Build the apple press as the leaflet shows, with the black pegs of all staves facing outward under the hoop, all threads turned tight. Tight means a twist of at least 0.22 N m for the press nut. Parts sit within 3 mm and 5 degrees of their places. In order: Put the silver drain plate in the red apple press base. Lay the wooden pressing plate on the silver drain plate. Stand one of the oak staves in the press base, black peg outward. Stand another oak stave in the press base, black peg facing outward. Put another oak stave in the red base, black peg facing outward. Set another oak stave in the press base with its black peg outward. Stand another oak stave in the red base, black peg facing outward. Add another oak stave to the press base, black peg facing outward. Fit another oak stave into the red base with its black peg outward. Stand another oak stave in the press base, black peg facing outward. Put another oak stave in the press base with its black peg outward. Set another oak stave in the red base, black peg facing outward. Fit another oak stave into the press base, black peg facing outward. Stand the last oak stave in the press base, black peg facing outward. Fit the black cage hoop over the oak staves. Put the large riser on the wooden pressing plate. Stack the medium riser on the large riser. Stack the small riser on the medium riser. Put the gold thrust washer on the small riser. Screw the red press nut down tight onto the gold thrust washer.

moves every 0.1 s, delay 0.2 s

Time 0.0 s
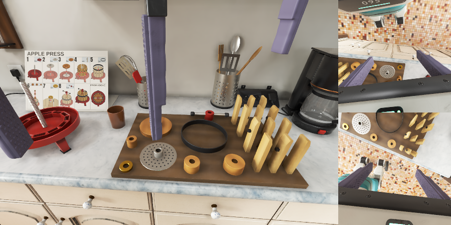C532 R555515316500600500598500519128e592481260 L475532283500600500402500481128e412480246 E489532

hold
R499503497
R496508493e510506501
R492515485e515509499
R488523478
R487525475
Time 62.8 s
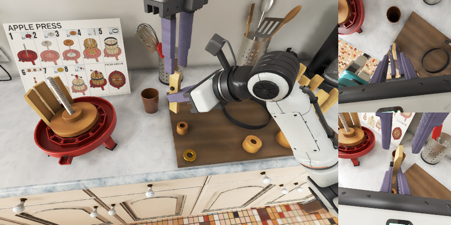C546 R498580339443562554569501572011e585589276 L501555337500600500569500572036e442499292 E501546

R500500500
R500499500
R500494500501500499500
R501486500
R501479499
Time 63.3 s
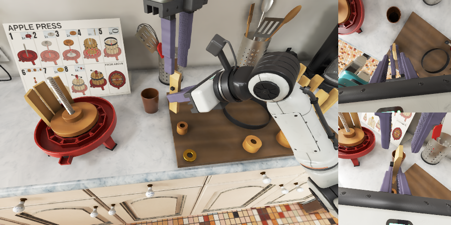C546 R499580339443562554569501572011e585589276 L500555337500600500569500573036e441499292 E501546

R501476499
R500480500500499499500e493490512
R500487500 L500500500499500500464
R500494500500500500500
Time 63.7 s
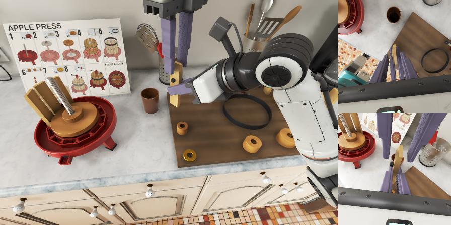C546 R499571339443561555569499572011e584585280 L500555337500600500569500573036e441499292 E501546

hold
hold
hold
hold
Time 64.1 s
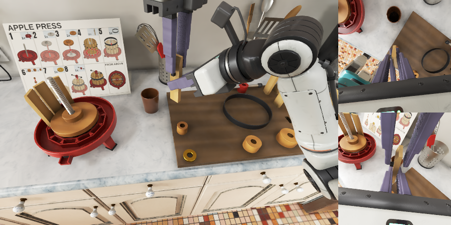C546 R499568339443562554568499573011e582583282 L500555337500600500569500573028e442500292 E501546

R500500500500500500523
hold
hold
hold
R501500500 L499500501
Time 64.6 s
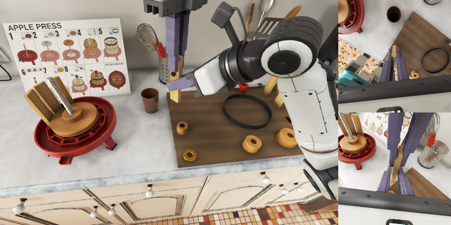C546 R499568339443562554569499573030e582583282 L500555337500600500569500573011e442500292 E501546

R506500495 L494500505
R513501490 L487500507
R528503486500502500500 L476501499500501500500
R543506485500505500500 L465502488501502500500
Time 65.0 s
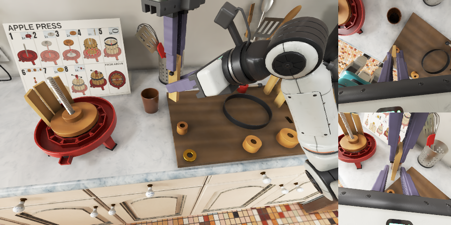C546 R501568337443562554569499573034e583583282 L499555338500600500569500573011e441500292 E501546

R555510490500508500500 L456503476500503500500
R562514498500510500500 L451504467500504500500
R565516502500511500500e536507453 L449505463499504500500
R565516503499512500500e530506452 L449504462499504500500e443499474
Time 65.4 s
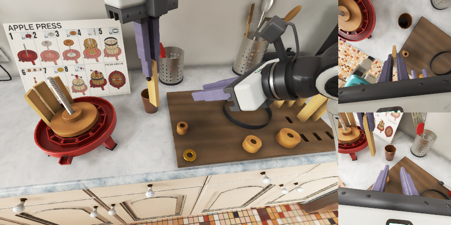C546 R521571333448561559575499566034e596586271 L483556332500600501571499570011e424498290 E501546

R565515502499512500500e526503452 L448505462499504501500
R566515502500512500500e521502451 L448505463499504501500
R566516502500512499500e514503454 L446505468499504501500
R566516503500513499500e507504459 L443505477499504501500
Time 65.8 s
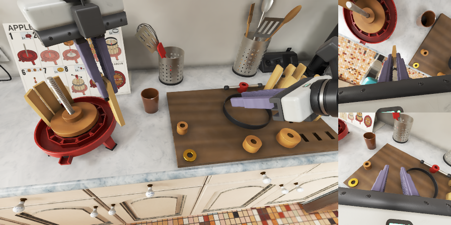C546 R545577333457561566584500555034e610589250 L463558318501600502575498566011e398498279 E501546

R566516503500513500500e502505464 L440506494499504501500
R566516502500512500500e498506470 L440506508499504501500
R567517502499512500500e496506476 L443506516499503501500
R567516502499513499500 L447505517499503501500
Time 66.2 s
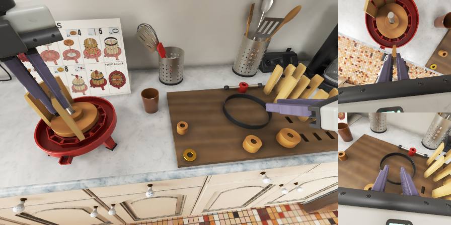C546 R577584334470561573593500537034e614591231 L436561309501600501579499561011e378506265 E501546

R563516501500512499500 L456504515
R558515501500511500500 L466503512
R548512501500510500500 L477502509
R537509501500508500500 L486501506
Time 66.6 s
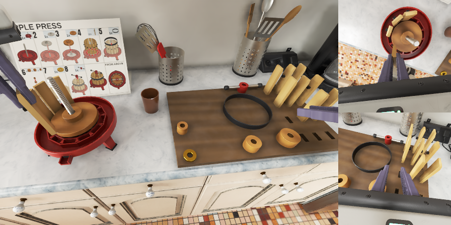C546 R602590335482561577597500523034e613593222 L417563314501600500581499558011e370514258 E501546

R525507500500505500500
R515504500500503500500 L498500500
R507502500
L500500500
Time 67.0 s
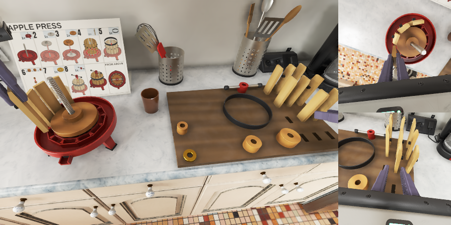C546 R619594335490561579599500512034e612593220 L410563317500600500581500558011e369516257 E501546

hold
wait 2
R500502505 L498503505500500501500
R499506511 L496507509
R498510518 L497514507
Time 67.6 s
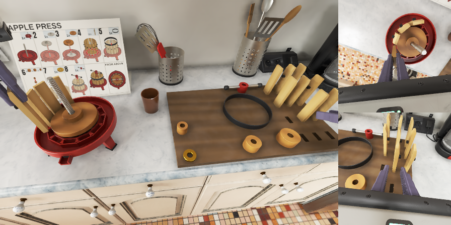C546 R620594335491561579599500511034e612593220 L410564317500600500581500559011e369516257 E501546

R498514523 L498520503
R498514523 L499520501
R498512520500501499466 L500517501
R498509514 L500513500
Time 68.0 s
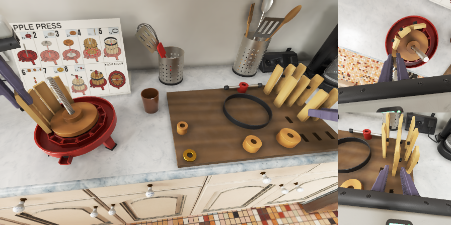C546 R619598342491561578599501511034e612593224 L409569319499600500581501559011e369518258 E501546

R499505508500500500500 L500509500
R500503503 L500504500
R500500501 L500501500
hold
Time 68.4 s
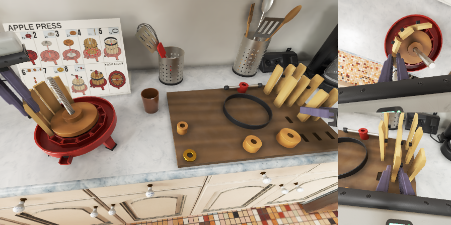C546 R619603349492562578599500511011e612593229 L408575320499600500581501559011e368520258 E501546

hold
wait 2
R500493500 L500501500500500500516
R500483500
R497470500
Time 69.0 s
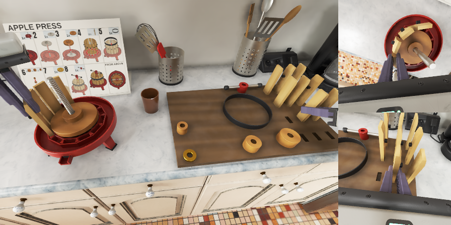C546 R619603349491562578599500511011e612593229 L408575320499600500581501559011e368520258 E501546

R492464500 L500499500
R478470498 L500492500
R463482496 L500481500e503490500
R449491495500498500500e493507506 L501465500
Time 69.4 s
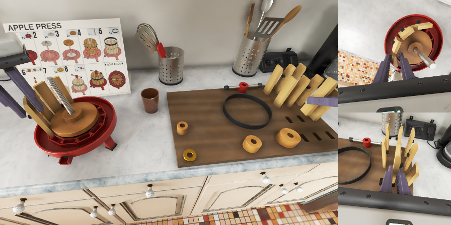C546 R616590349492562578599500511011e615589232 L408575320499600500581501559027e368520258 E501546

R440495494500495501500e491509509 L506453501500498500500
R435497495500488501500 L522457504500494500500
R433497496500481500500 L539467508500489500500
R431496496500476500500 L554479511500485500500
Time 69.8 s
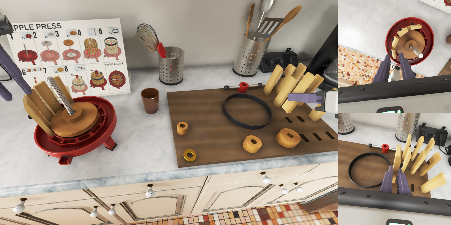C546 R593586346488562578599500516011e613590235 L411559320500600501580500561027e371514259 E501546

R430496496500472501500 L562486512500483500500
R430495495500470501500e491499527 L566491512500482500500e541475528
R431495495500470501500e486499532 L567492512500482499500e545477526
R431495494500470501500e483498536 L567496513500482499500e548482525
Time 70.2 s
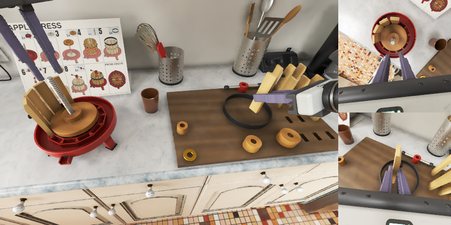C546 R563584344461562568587500550011e612590243 L435550325499600500564501577027e383503270 E501546

R432495493500470501500e479497539 L566500513500481499509
R432494493500470501500e474496541 L566505513500481499500
R433494493500471501500e469495541 L565508513501482499500
R438495493501473500500e467493539 L563510513501483499500
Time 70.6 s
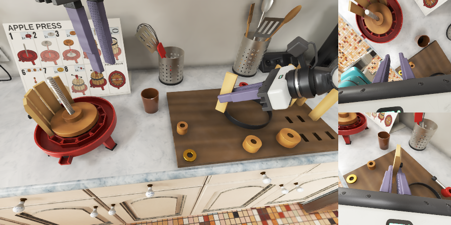C546 R537583342438562548561500579011e605589258 L460549329499600499543501590027e405495281 E501546

R444496493501475500500e466491535 L558510512501483499500
R455496494500480500500 L549508510501486499500
R465497495500485500500 L538506508501489499500
R476498496500490501500 L526504506501493499500
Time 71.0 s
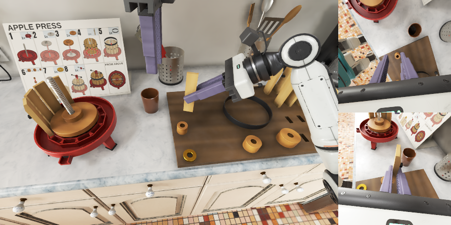C546 R507580339423562515520500598011e590586276 L490553335499600500515501599036e429494289 E501546

R486499498500494501500 L515503504500496499500
R494499499500497500500 L506502502
L502500500
L500499500501500500500
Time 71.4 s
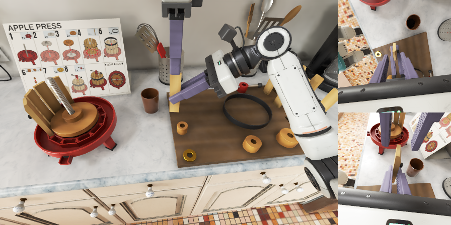C546 R498580337421561504506501600011e582583282 L500555337500600500506500600036e442497290 E501546

hold
hold
hold
hold
L499500501
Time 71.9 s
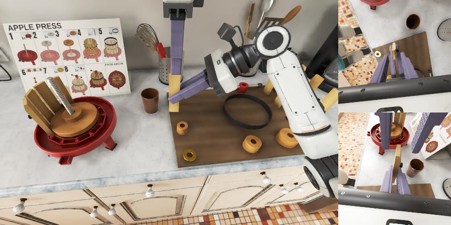C546 R498580337421562504506501600011e582583283 L501555337500600500506500600036e442497290 E501546

hold
hold
hold
R501494501
R501486501501500500500
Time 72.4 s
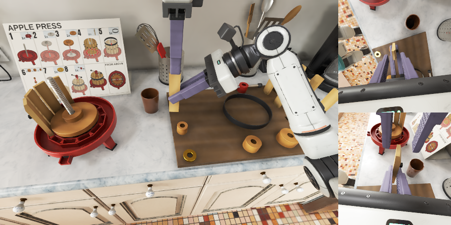C546 R498580337421562504506501600011e582583283 L500555337500600500506500600036e442497290 E501546

R501478501
R500475500
R500479500
R500487500 L500500500500500500464
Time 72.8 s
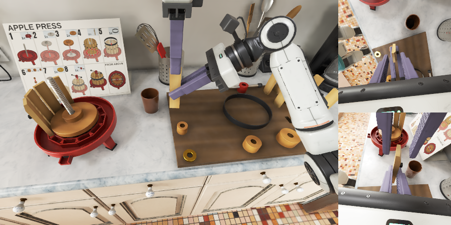C546 R498574338422562505506500600011e582580285 L500555337500600500506500600036e442497290 E501546

R500494500
hold
hold
hold
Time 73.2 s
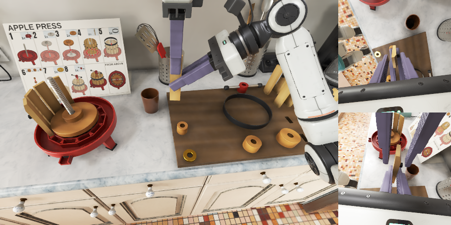C546 R498568338422562505506500600011e581576287 L500555337500600500506500600030e442497290 E501546

hold
R499500500500500500523
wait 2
R500500500
hold
